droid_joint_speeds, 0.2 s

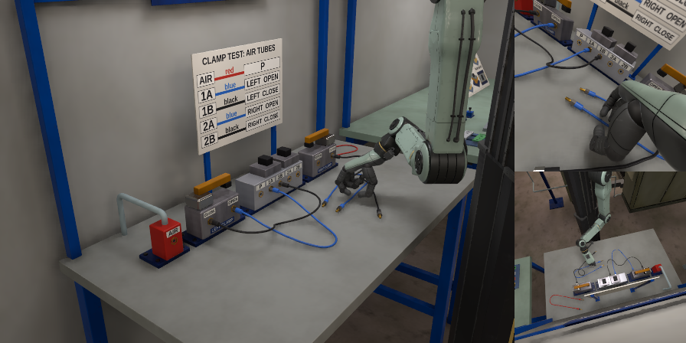R joints 88 -11 102 37 -80 -62, 227 -305 22, 7 13 -99, 90 -43 0, 10, tips 22 35 128, 23 77 131, 8 53 90, -13 48 80. Torso joints 829. Base. Camera 407 1104 689, 9 -92 -38, -100 -8 -2

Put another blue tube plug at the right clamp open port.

[-0.14, -0.20, 0.27, 0.01, -0.15, -0.07, 0.91, 0.000, 0.000, 0.000, 0.000, 0.000, 0.000, 0.000, 0.000, 0.000, 0.000, 0.000, 0.000, 0.000, 0.000, 0.000, 0.00]
